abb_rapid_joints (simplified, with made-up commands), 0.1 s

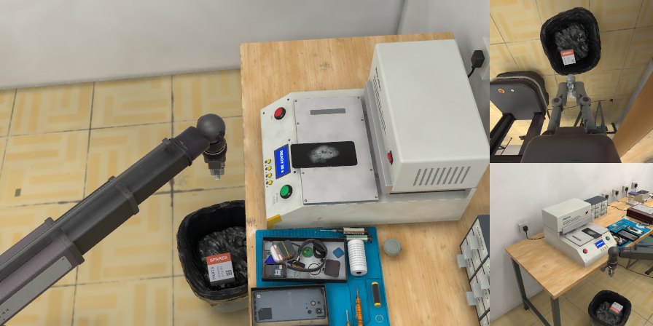R joints 48 147 147 0 -91 -48, 565 -574 698, -1 1 -100, 0 -100 -1, 12. Torso joints 393. Camera -315 -688 2067, 55 2 -84, -3 -100 -5
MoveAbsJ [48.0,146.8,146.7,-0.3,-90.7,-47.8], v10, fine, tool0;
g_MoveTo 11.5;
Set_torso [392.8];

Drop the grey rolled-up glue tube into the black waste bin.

g_MoveTo 2.0;
Set_torso [364.9];
